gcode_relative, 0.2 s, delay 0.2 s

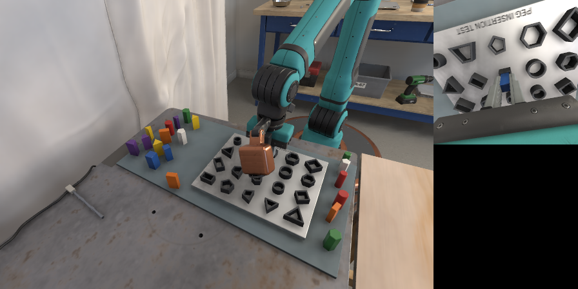R 591 -48 792, 1 0 -100, -10 99 0, 15. Camera 1021 135 1244, -58 -49 -65, -61 79 -6

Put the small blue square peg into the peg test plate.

G91 G1 X-0.3 Y0.5 Z0.3 A-0.2 B0.1 C0.0 S25.3
